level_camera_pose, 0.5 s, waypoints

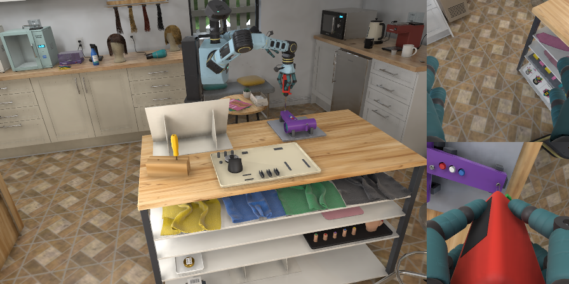R 385 565 1728, 0 100 1, -48 -1 88, 18, tips 19 -17 130, 19 17 130, -19 18 130, -19 -17 130. L 423 478 2251, 73 61 -31, -39 0 -92, 112, tips 19 66 131, 19 -66 131, -19 -66 131, -19 66 131. Base. Camera 793, -3 46 89, 100 6 0
R596641682500600501452499588018t500500500i500500500m500500500r500500500 L606619813573561469461500408112t500500500i500500500m500500500r500500500 B500500500

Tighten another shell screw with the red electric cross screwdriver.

R596643682500600501452499588003t498524489i503461474m503459471r503541469
